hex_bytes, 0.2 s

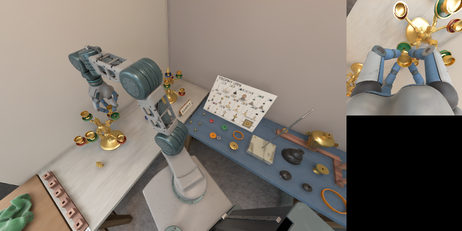R -347 488 458, -2 100 0, -87 -1 50, 33, tips 0 -25 157, 26 0 157, 0 27 157, -25 0 157. Base. Head -33 51. Camera 1549, 0 77 63, 100 0 0

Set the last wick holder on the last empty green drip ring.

8067F28AC800800800E2D800800800800800800800800800800800800800800800800800
